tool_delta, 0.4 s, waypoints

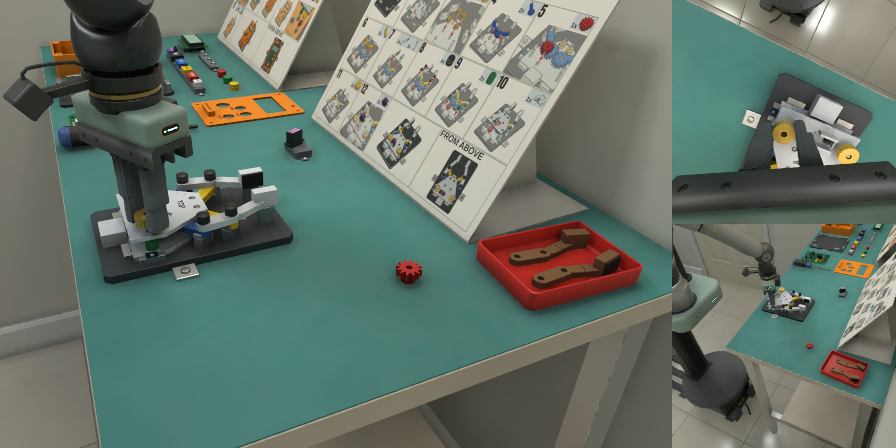R -185 307 514, 0 100 0, -81 0 59, 23. Camera 363, 1 52 85, 100 -3 0

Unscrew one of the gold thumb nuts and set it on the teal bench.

R501498487500500508477
